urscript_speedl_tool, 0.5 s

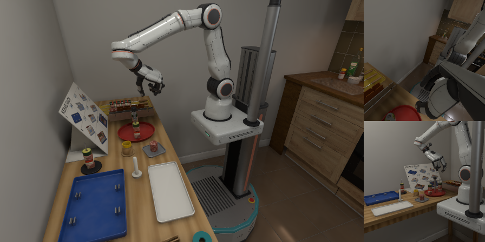R -176 380 1005, -16 94 30, 87 -1 49, 45, tips 21 33 177, 34 100 178, 9 100 178, -14 57 94, -31 56 84. Base. Camera 1481, 0 48 87, 100 0 0

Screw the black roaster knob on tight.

halt
